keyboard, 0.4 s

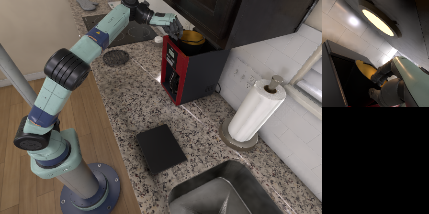R 95 388 754, 59 80 -11, 78 -60 -17, 0, tips 14 39 124, 23 53 125, 7 52 125, -10 42 56, -22 42 51. Camera 719, 4 76 65, 100 -5 0

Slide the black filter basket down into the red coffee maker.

> d8 f18 w7 i2 e10 j5
